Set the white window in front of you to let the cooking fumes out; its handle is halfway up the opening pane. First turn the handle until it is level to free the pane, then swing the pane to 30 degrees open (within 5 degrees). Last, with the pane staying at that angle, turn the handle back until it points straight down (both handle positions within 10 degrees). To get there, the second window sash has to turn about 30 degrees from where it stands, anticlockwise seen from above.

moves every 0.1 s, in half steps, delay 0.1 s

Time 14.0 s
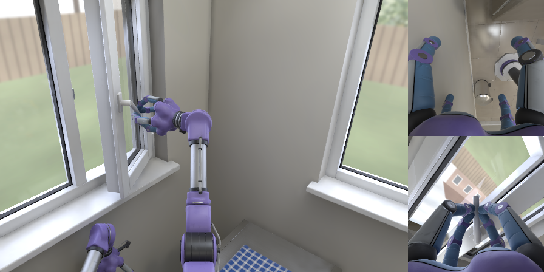C526 R440620528415510552447493415011t500484676i516505676m507515675r489493673 L405800489500600500600500506195t500610679i610500679m500390679r390500679

R496520474456498506500
R496516472458498506500
R496516472458496506500
R495512470458496506500
R493510471458498506500
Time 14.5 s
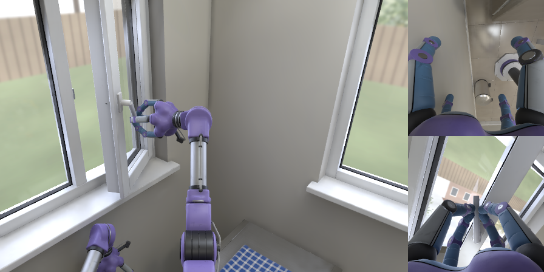C526 R439624522414523546449459424011t500484676i516505676m507515675r489493673 L405800489500600500600500506195t500610679i610500679m500390679r390500679

R493508471458498506500
R493506471460496505500
R494504473466496504500
R494504477472498504500
R495502481476498504500
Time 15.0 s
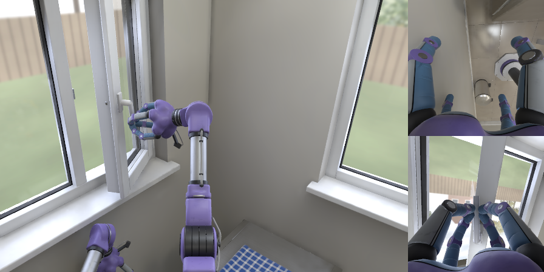C526 R439625518413530539451439437011t500484676i516505676m507515675r489493673 L405800489500600500600500506195t500610679i610500679m500390679r390500679

R496502482480496503500
R496502484486496501500
R497502488490498502500
hold
hold
